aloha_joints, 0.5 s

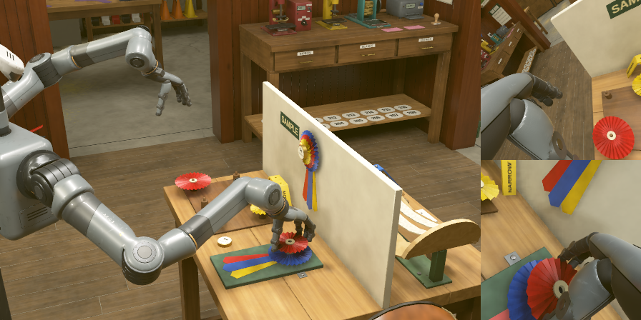R joints 4 61 9 94 55 -66 9, 554 -567 54, 1 0 -100, 99 -16 1, 92, tips 17 -9 123, 28 99 125, 6 100 124, -17 94 121. L joints 103 38 -65 74 -108 88 -123, 604 -55 315, 0 0 -100, -100 0 0, 96, tips 17 13 122, 29 -106 123, 6 -107 125, -18 -107 121. Torso joints 628. Base. Camera -591 -1432 990, 67 61 -43, 67 -74 -2
[1.804, 0.658, -1.130, 1.285, -1.878, 1.529, -2.146, 1.00, 0.017, 0.013, 0.122, 0.029, -0.106, 0.123, 0.006, -0.107, 0.125, -0.018, -0.107, 0.121, 0.061, 1.058, 0.162, 1.634, 0.960, -1.152, 0.159, 0.95, 0.017, -0.009, 0.123, 0.028, 0.099, 0.125, 0.006, 0.100, 0.124, -0.017, 0.094, 0.121, 0.628, 0.000, 0.000, 0.000]

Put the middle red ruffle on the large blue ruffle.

[1.804, 0.658, -1.130, 1.285, -1.878, 1.529, -2.146, 1.00, 0.017, 0.013, 0.122, 0.029, -0.106, 0.123, 0.006, -0.107, 0.125, -0.018, -0.107, 0.121, 0.056, 1.043, 0.149, 1.625, 0.945, -1.131, 0.155, 0.80, 0.017, 0.002, 0.126, 0.028, 0.094, 0.126, 0.006, 0.096, 0.125, -0.017, 0.094, 0.121, 0.628, 0.000, 0.000, 0.000]
